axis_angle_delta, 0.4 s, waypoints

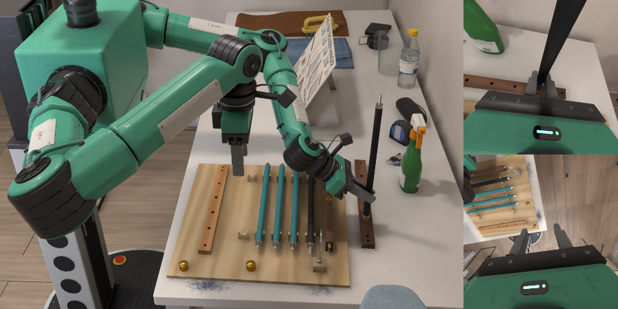R 457 -350 1135, 0 0 -100, 1 -100 0, 55. L 741 -80 847, 82 -1 -58, -1 -100 1, 15. Base. Camera 580 -1228 1757, -13 81 -57, 99 12 -5

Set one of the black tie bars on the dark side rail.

right position: -0.1 0.0 0.0; rotation: -0.49 -0.01 -0.87 0.7
left position: 0.2 0.0 -0.1; rotation: 0.60 0.14 -0.79 0.6; gripper: 0.0
base: 0.0 0.0 0.0
